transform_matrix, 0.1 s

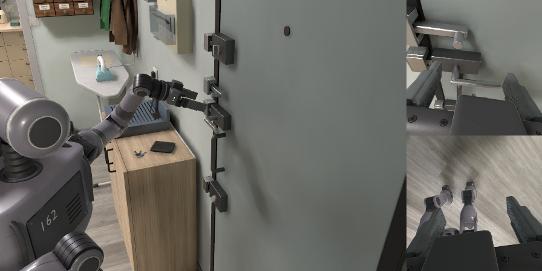R 376 -251 1097, 0 0 -100, 0 -100 0, 94. L 353 553 1250, 76 51 -39, 54 -84 -4, 94. Camera 676 -626 1752, -22 86 -46, 97 25 1
right matrix: 1.000 -0.001 0.000 0.376 -0.001 -1.000 0.001 -0.251 0.000 -0.001 -1.000 1.097; gripper: 0.094
left matrix: 0.351 0.542 0.764 0.353 0.182 -0.839 0.512 0.553 0.919 -0.041 -0.393 1.250; gripper: 0.094

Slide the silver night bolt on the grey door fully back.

left matrix: 0.253 0.581 0.774 0.336 0.165 -0.814 0.557 0.582 0.953 -0.013 -0.302 1.265
